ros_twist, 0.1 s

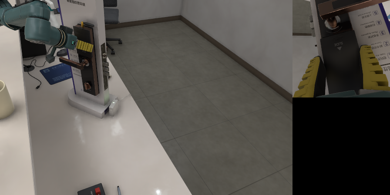R -67 235 369, -79 20 -57, -24 -97 0, 69. Base. Camera 723 657 840, -75 -13 -65, -22 97 5

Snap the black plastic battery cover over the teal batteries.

twist: {linear: {x: -0.009, y: -0.004, z: 0.000}, angular: {x: -0.02, y: -0.04, z: 0.00}}
gripper: {position: 0.092}
cmd_vel: {linear: {x: 0.000, y: 0.000}, angular: {z: 0.00}}
